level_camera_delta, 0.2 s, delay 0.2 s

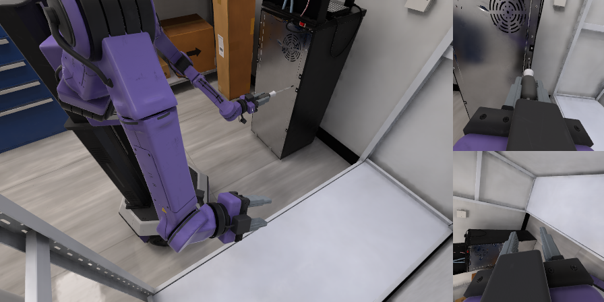R 73 495 232, 79 50 36, -18 74 -65, 47. L 174 656 916, 86 1 51, 51 5 -86, 29. Base. Camera 1312, -2 76 65, 100 3 0

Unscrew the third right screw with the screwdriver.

R500500500 L515499508500500500490 B500500500
